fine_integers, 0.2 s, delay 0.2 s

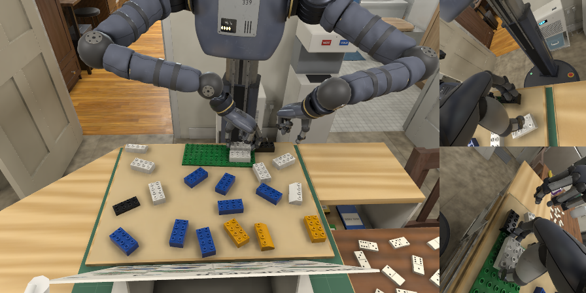R 345 63 46, 11 -2 -99, -18 98 -4, 57, tips 15 9 125, 24 81 125, 6 82 125, -10 41 57, -22 41 52. L 331 210 99, 0 0 -100, 74 67 0, 39, tips 15 -20 124, 24 -74 125, 6 -74 126, -10 -40 66, -21 -39 60. Base. Camera 1032 123 618, -75 -14 -65, -20 98 2
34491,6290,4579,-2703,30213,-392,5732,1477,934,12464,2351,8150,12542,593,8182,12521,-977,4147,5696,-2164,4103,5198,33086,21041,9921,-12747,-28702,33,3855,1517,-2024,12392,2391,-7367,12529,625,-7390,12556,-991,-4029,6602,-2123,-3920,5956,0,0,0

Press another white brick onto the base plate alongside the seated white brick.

34841,6224,3795,-2777,31083,-84,4242,1803,5080,11450,2177,5871,12140,541,6207,12021,-1073,4294,5566,-2180,4153,5059,33081,21044,9919,-12747,-28702,35,3878,1529,-2001,12394,2416,-7365,12527,601,-7437,12502,-998,-4083,6610,-2094,-3920,6008,-3,0,-2
